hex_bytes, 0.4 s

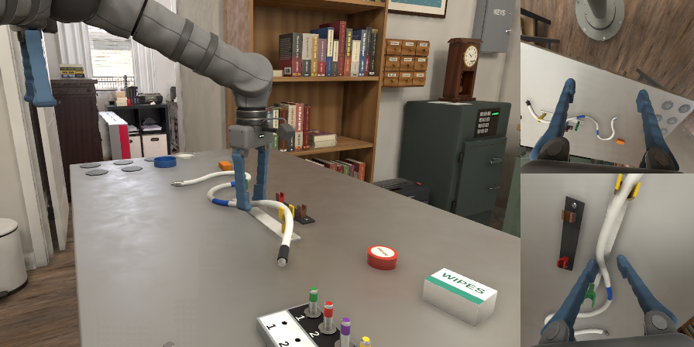R -18 262 736, 0 100 -1, -57 -1 -82, 40. L -408 46 686, 0 100 0, -60 0 80, 124. Camera 300, 0 27 96, 100 0 0

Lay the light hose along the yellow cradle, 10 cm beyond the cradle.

8208235CA800800800ADA8007FF800800800800000
